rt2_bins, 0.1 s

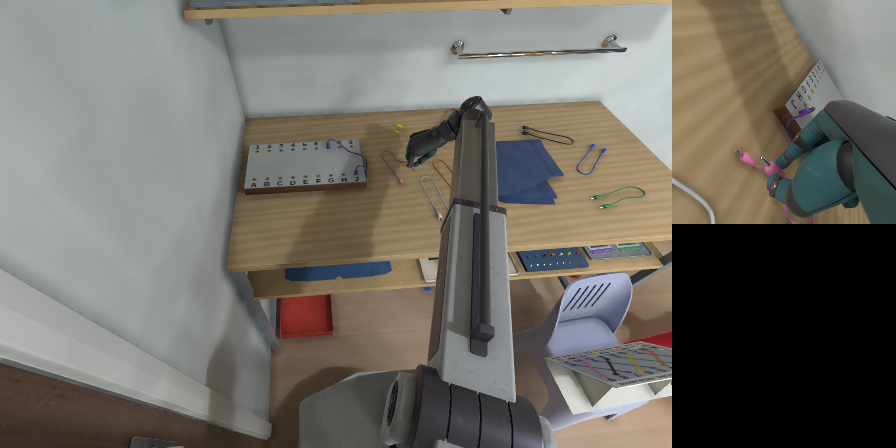R 772 -149 905, 23 9 -97, -13 99 6, 0, tips 15 41 122, 16 64 122, 6 33 76, -8 30 70, -17 31 62. Base. Head -5 53. Camera 28 164 1606, 60 -5 -80, -8 -100 0

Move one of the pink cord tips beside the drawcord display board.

0 128 129 136 135 128 115 255 128 128 128 128 128 128 128 128 128 128 128 128 128 128 128 128 128 128 128 128
